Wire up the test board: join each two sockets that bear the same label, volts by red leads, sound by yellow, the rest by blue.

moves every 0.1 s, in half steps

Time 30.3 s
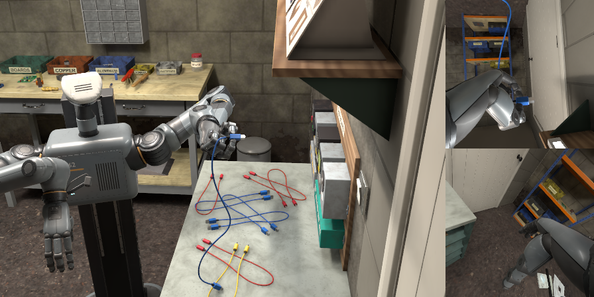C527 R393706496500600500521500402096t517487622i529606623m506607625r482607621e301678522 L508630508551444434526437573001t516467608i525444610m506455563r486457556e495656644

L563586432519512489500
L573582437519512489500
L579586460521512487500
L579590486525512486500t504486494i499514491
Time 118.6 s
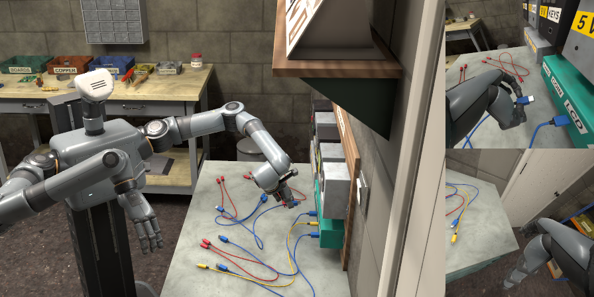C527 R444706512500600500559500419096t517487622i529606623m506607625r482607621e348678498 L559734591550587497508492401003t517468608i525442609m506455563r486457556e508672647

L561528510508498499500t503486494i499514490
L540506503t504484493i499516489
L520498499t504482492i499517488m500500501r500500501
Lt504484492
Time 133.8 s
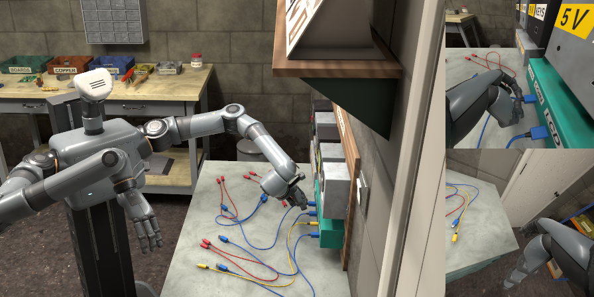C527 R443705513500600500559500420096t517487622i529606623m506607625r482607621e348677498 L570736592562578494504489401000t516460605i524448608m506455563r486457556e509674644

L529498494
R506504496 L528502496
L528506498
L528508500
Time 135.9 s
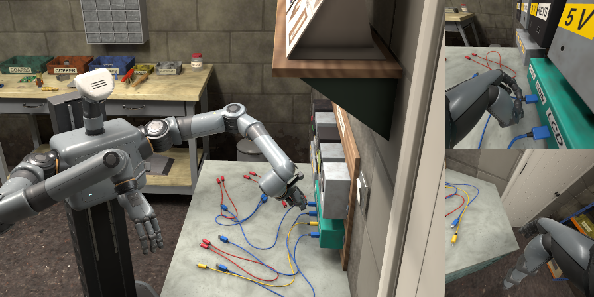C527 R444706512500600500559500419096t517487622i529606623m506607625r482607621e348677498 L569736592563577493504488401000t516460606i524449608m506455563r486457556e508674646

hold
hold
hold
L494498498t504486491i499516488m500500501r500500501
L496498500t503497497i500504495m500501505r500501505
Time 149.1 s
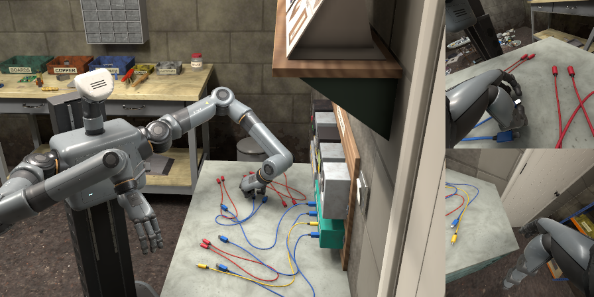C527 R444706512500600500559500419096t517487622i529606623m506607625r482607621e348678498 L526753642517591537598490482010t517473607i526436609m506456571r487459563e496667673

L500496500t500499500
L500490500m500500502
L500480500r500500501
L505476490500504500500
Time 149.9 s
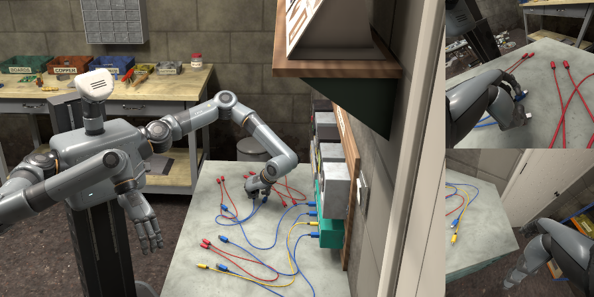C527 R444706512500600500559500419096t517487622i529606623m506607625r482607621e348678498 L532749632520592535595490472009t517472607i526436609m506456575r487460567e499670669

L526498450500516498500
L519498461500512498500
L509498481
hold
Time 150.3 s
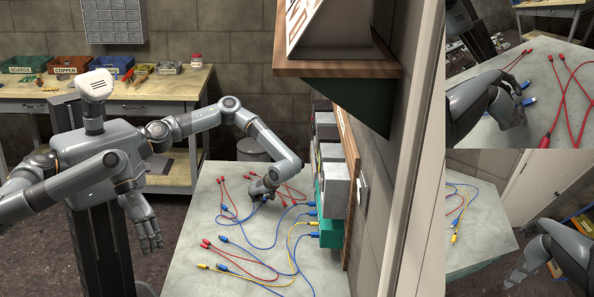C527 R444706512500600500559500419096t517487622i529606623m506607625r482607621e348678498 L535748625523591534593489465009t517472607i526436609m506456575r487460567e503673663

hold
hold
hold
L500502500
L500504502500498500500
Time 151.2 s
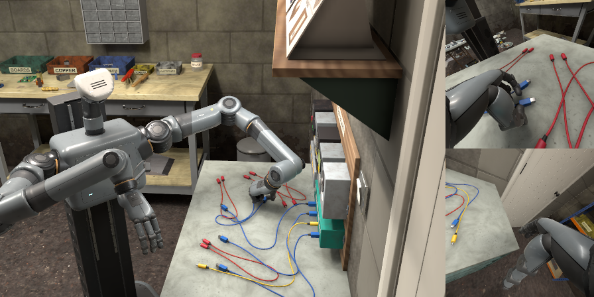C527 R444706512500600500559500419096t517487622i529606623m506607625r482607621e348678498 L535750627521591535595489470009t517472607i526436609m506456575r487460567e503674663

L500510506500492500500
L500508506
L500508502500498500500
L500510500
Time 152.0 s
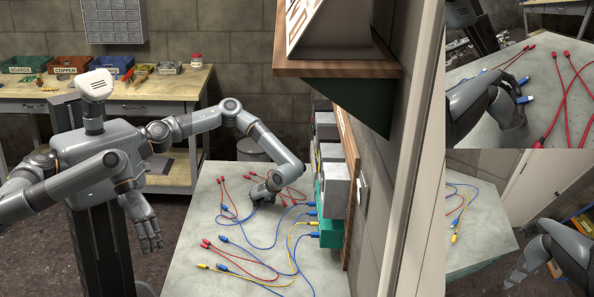C527 R444706512500600500559500419096t517487622i529606623m506607625r482607621e348678498 L536754628520591536596490473009t517472607i526436609m506456575r487460567e504675663

L500510502
L500510500
L500500500
hold
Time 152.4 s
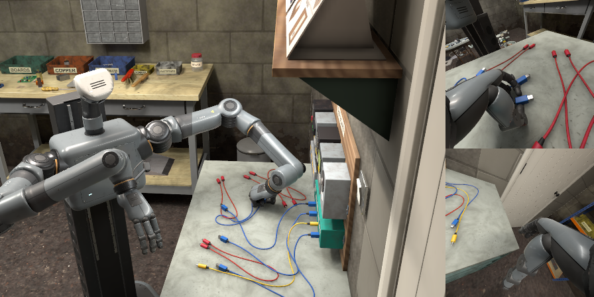C527 R444706512500600500559500419096t517487622i529606623m506607625r482607621e348678498 L535755628520591536596490473009t517472607i525436608m506456575r487460567e504675662

hold
hold
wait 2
L500500498t500496500i500504500
L498500496t500495500i499505500
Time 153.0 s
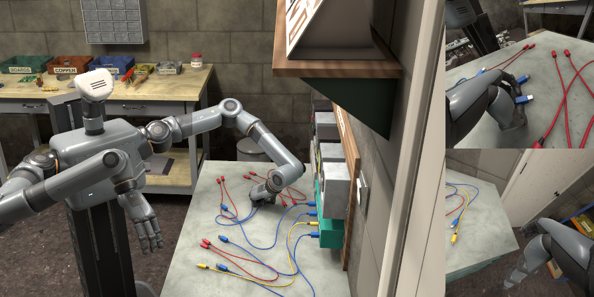C527 R444706512500600500559500419096t517487622i529606623m506607625r482607621e348678498 L536755628520591536596490473008t517471607i525437609m506456575r487460567e504675663

Li499505500
Li499505500
Lt500504500i500501500
Lt501495497i500508496m500500499r500500499
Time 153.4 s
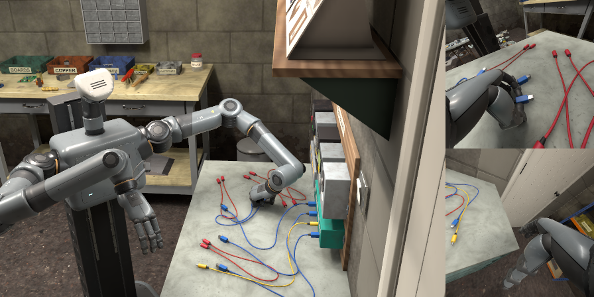C527 R444706512500600500559500419096t517487622i529606623m506607625r482607621e348678498 L535755627520591535596490473003t517469608i525442609m506456575r487460567e504675662

Lt502486493i499514491m500500497r500500497
Lt503483492i499515490
Lt502488495i499512493m500500497r500500497
Lt501492497i499509495m500500497r500500497
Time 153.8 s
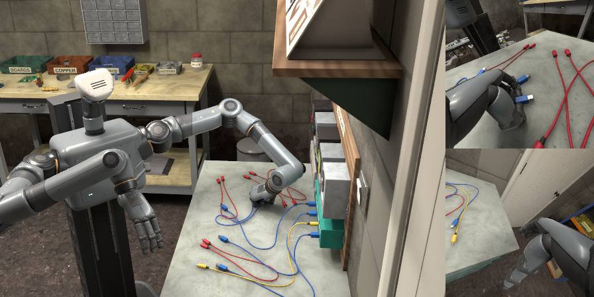C527 R444706512500600500559500419096t517487622i529606623m506607625r482607621e348678498 L535755627520591536596490473001t517467607i525443609m506456572r487460564e504675662

Lt501491497m500500497r500500497
Lm500500497r500500497
L498494500m500500497r500500497
L490470497
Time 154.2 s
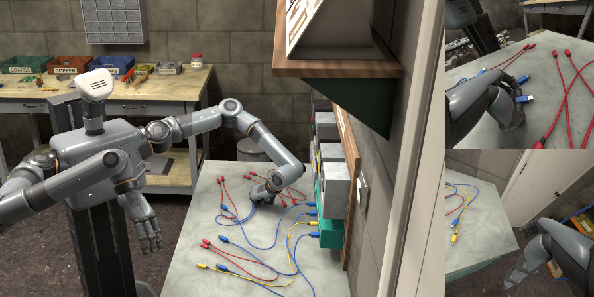C527 R444706512500600500559500419096t517487622i529606623m506607625r482607621e348678498 L535755627520591536596490473001t517467607i525443609m506456568r487460560e504675663

L480442493498500500500i499510495m500500497r500499498
L465414479490502499500
L455396463480504499500
L446394448470506496500t502490496i499510494m500499498r500499499
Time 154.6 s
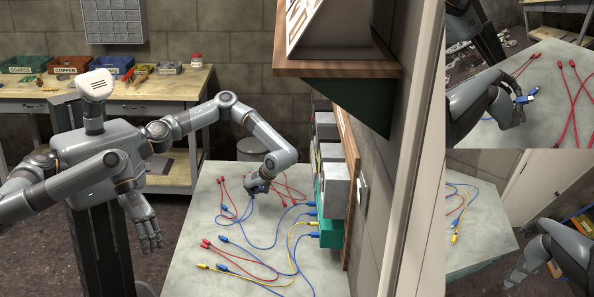C527 R444706512500600500559500419096t517487622i529606623m506607625r482607621e348678498 L528738623521594528595487473001t516467607i525444609m506456565r487459558e499668669

L442400442464508493500t503488495i499512492
L446398444459512489500t503486494i499514491r500499499
L457390453455516483500t504484492i499516489r500499499
L474382468454520477500t504482491i499517488
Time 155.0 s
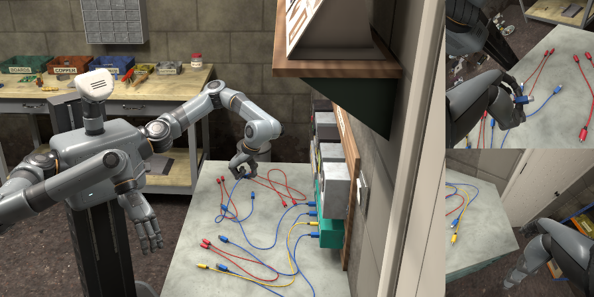C527 R444706512500600500559500419096t517487622i529606623m506607625r482607621e348678498 L517715610531595497590469470001t516467607i525444609m506455563r486458557e490660678

L491376481450522472500t504480489i499519486e436484555
L511376489450522468500t504480490e440496552
L525378492452522466500e451502541
L531382486454522469500t504482491i498518488e468506528
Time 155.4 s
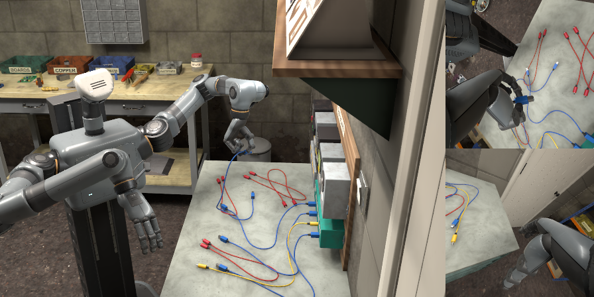C527 R444706512500600500559500419096t517487622i529606623m506607625r482607621e348678498 L519687606547577458575439473001t516467607i525443610m506455563r486457556e478658689

L532382476456522471500t504487494i499514491m500500499r500499499e485508515
L527384466458522471500t503491496i499511493e500508504
L521386459458522471500e510508497
L511386457460522471500t503488495i499513492e517508493
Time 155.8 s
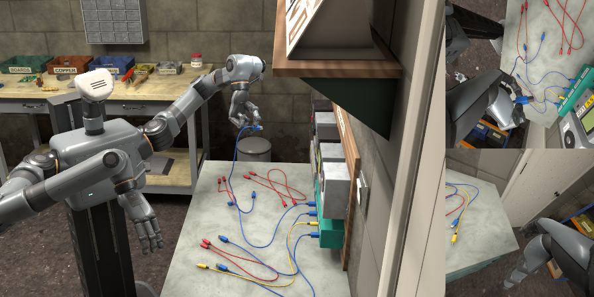C527 R444706512500600500559500419096t517487622i529606623m506607625r482607621e348677498 L525661598551547428556418486001t516467607i525443610m506455562r486456555e477660690

L505388456462522473500t504486493i499514490m500500501r500501501
L501394462464520475500t504484492i499516489
L500402468468518476500t505482491i499518487
L500412476474516478500t505481490i498519486
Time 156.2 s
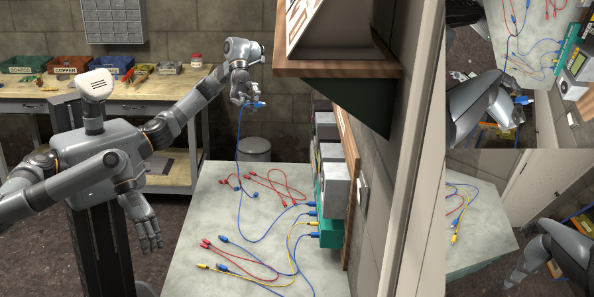C527 R444706512500600500559500419096t517487622i529606623m506607625r482607621e348677498 L525636589545517412538407502001t516467607i525443610m506455563r486457556e481660687

L499422482479514482500
L501430486481512485500
L501432490481512485500
L501430492483512483500t505479489i499520486
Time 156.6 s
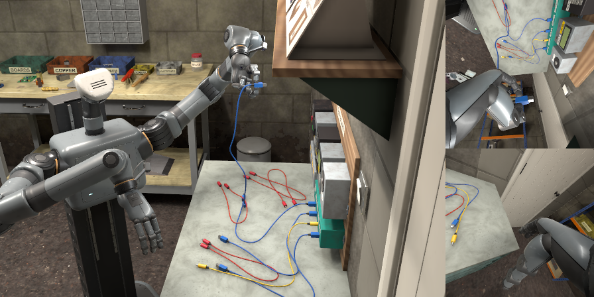C527 R444706512500600500559500419096t517487622i529606623m506607625r482607621e348677498 L525619586536498407527404512001t516467607i525443610m506455563r486457556e485659683

L501426492483512483500
L501414490483512485500
L501404488483514485500
L501412490485512487500
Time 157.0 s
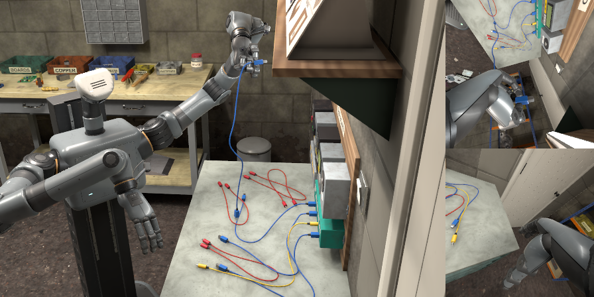C527 R444706512500600500559500419096t517487622i529606623m506607625r482607621e348677498 L525600584526483405517404522001t515466607i525443610m506455563r486457556e492656673

L501430492489508491500
L498460496
L498486500
hold
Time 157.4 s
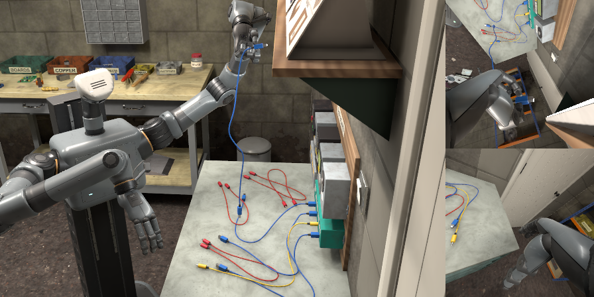C527 R444706512500600500559500419096t517487622i529606623m506607625r482607621e348677498 L524591583521477405514404526001t515466607i525443610m506455563r486457556e496654665

hold
hold
hold
hold
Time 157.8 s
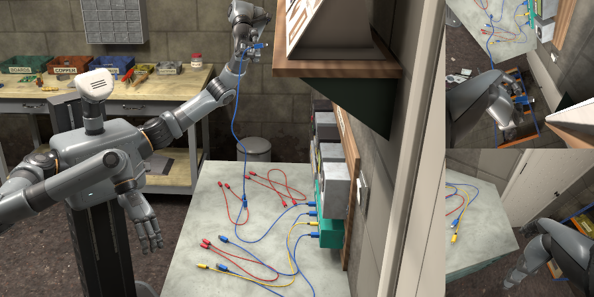C527 R444706512500600500559500419096t517487622i529606623m506607625r482607621e348677498 L524591583522477405514405526001t515466607i525443610m506455563r486457556e496654665

hold
hold
hold
hold
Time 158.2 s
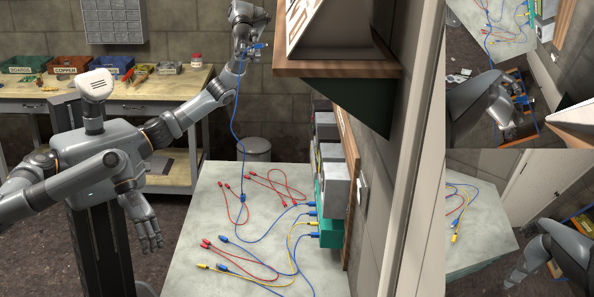C527 R444706512500600500559500419096t517487622i529606623m506607625r482607621e348677498 L524591583522477405514405526001t515466607i525443610m506455563r486457556e496654665

hold
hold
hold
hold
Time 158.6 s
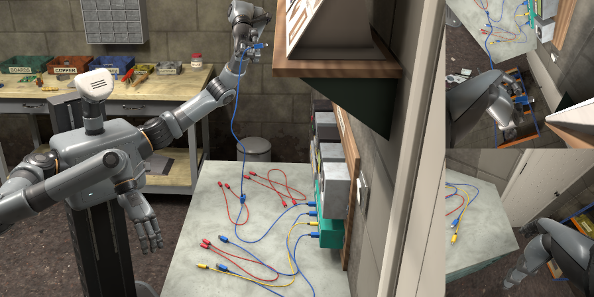C527 R444706512500600500559500419096t517487622i529606623m506607625r482607621e348677498 L524591583522477405514405526001t515466607i525443610m506455563r486457556e496654665

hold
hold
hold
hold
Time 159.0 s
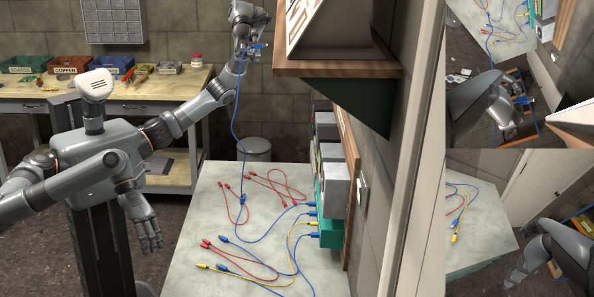C527 R444706512500600500559500419096t517487622i529606623m506607625r482607621e348677498 L524591583522477405514405526001t515466607i525443610m506455563r486457556e496654665

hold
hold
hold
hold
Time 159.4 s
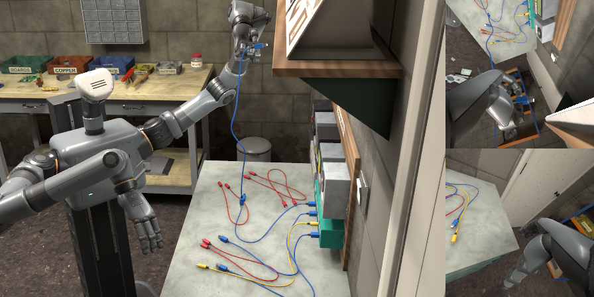C527 R444706512500600500559500419096t517487622i529606623m506607625r482607621e348677498 L524591583522477405514405526001t515466607i525443610m506455563r486457556e496654665

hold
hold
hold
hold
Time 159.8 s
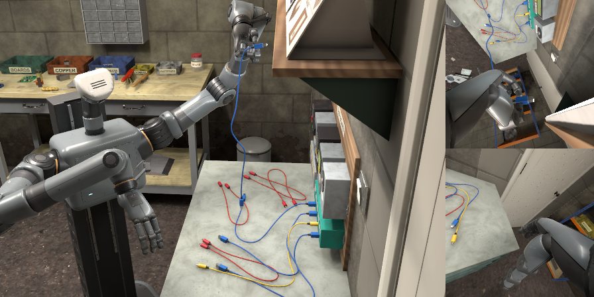C527 R444706512500600500559500419096t517487622i529606623m506607625r482607621e348677498 L524591583522477405514405526001t515466607i525443610m506455563r486457556e496654665

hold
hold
L471508508504504504500
L443518518508510507500
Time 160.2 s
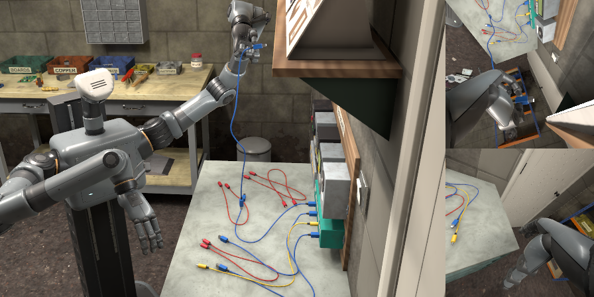C527 R444706512500600500559500419096t517487622i529606623m506607625r482607621e348677498 L522591583521478405516404525001t515466607i525443610m506455563r486457556e495654666

L420530528512514505500
L411544532512516503500
L434554525508514501500e459522565
L467558516506512498500e458520559
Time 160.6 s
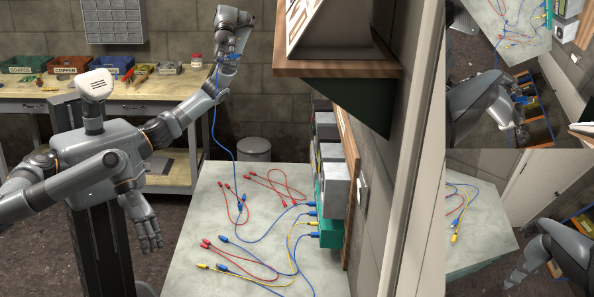C527 R444706512500600500559500419096t517487622i529606623m506607625r482607621e348678498 L505601589512486402519403517001t515466607i525443610m506455563r486457556e489658678

L489552507504510498500e467520546
L502544502502506500500
L504538498500506500500t505483491i499518488
L506540494502504498500t504488494i499514491m500500499r500499499
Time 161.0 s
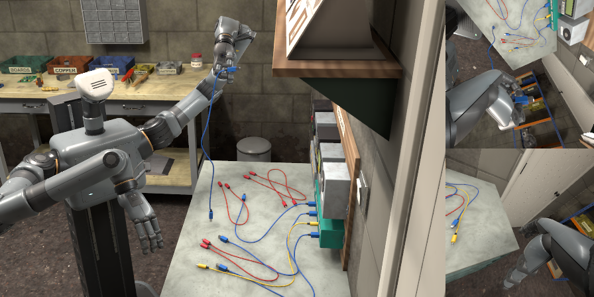C527 R444706512500600500559500419096t517487622i529606623m506607625r482607621e348677498 L504611590506487401520403514001t515466607i525443610m506455563r486457556e482661687

L513546487502504498500t503490496i499512493
L522558478504504500500
L529576460506504504500
L536588442508502507500
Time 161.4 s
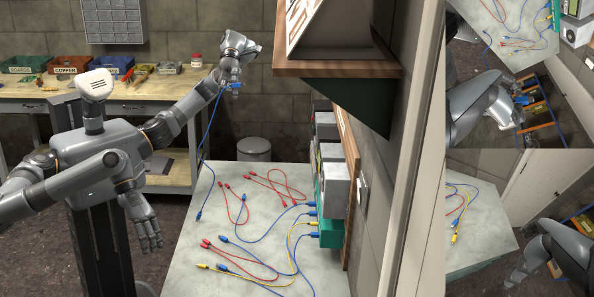C527 R444706512500600500559500419096t517487622i529606623m506607625r482607621e348677498 L509624585503489401520403511001t515467608i525443610m506455562r486456555e479663689

L544588425509502509500
L548582417511500511500t504488494i499513492m500500501r500501501
L556586426513496509500t504486493i499515490
L564592445515494509500t505484492i499517489
